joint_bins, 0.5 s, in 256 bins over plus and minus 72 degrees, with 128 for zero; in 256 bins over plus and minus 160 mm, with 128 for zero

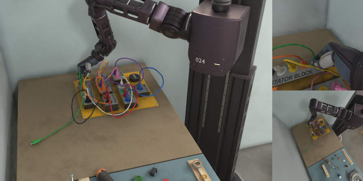R joints 148 68 101 110 -60 -65 -105, 165 -547 39, 62 23 -75, 20 -97 -13, 0, tips 18 30 104, 13 48 106, 6 38 53, -9 36 47, -18 35 43. Torso joints 642. Base. Camera 1184 294 829, -73 -41 -55, -48 88 -1

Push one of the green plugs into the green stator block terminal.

128 126 127 130 128 127 129 41 123 94 143 121 163 144 127 128 134 128 127 133 129 126 133 128 128 128 128
